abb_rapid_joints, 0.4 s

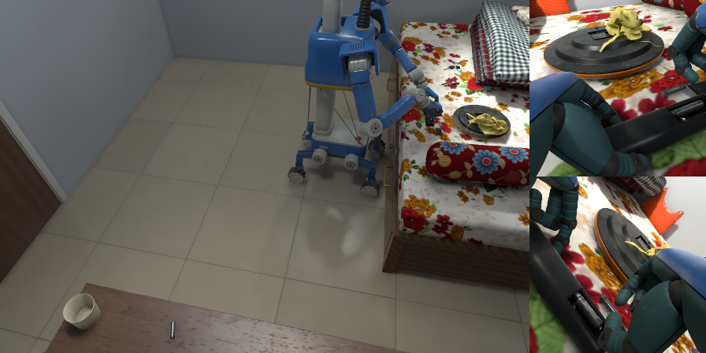R joints 15 25 -41 115 2 -67 32, 508 -44 40, 19 0 -98, 91 36 18, 4, tips 18 33 106, 18 60 108, 6 43 74. L joints 21 49 -55 112 15 -36 89, 490 63 14, 3 -61 -79, -100 -4 -1, 27, tips 19 -17 124, 15 -72 125, 6 -46 63. Torso joints 373. Base. Camera 191 -1914 1429, -25 64 -73, 95 30 -6
T_ROB_R: MoveAbsJ [14.6,25.3,-41.2,114.6,1.6,-67.2,32.1], vmax, fine, tool0;
T_ROB_R: g_MoveTo 3.7;
T_ROB_R: Set_thumb [17.6,33.1,106.2];
T_ROB_R: Set_index [18.2,60.2,107.5];
T_ROB_R: Set_middle [6.2,43.4,74.1];
T_ROB_L: MoveAbsJ [20.6,48.8,-55.0,111.5,15.3,-36.0,89.0], vmax, fine, tool0;
T_ROB_L: g_MoveTo 27.2;
T_ROB_L: Set_thumb [19.0,-16.6,124.3];
T_ROB_L: Set_index [14.7,-71.9,124.7];
T_ROB_L: Set_middle [6.2,-45.6,62.6];
Set_torso [372.6];
Set_base [0.0,0.0,0.0];

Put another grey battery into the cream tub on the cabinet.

T_ROB_R: MoveAbsJ [13.0,19.0,-38.0,113.2,-3.8,-75.7,40.4], vmax, fine, tool0;
T_ROB_R: g_MoveTo 3.3;
T_ROB_R: Set_thumb [17.8,32.9,105.8];
T_ROB_R: Set_index [17.9,60.8,107.7];
T_ROB_R: Set_middle [6.1,43.5,74.0];
T_ROB_L: MoveAbsJ [20.8,48.6,-55.5,111.0,15.9,-35.9,88.8], vmax, fine, tool0;
T_ROB_L: g_MoveTo 12.2;
T_ROB_L: Set_thumb [20.2,-44.6,117.2];
T_ROB_L: Set_index [18.1,-46.9,117.2];
T_ROB_L: Set_middle [6.3,-45.7,62.7];
